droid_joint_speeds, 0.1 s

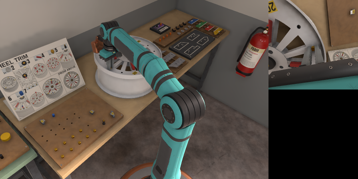R joints 13 -1 96 0 85 -19, 628 -136 167, 0 0 -100, -10 99 0, 11. Base. Camera -105 459 919, 48 -53 -70, -69 -72 8

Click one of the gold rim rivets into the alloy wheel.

[0.00, 0.00, 0.01, 0.00, 0.00, 0.00, 1.00, 0.000, 0.000, 0.00]
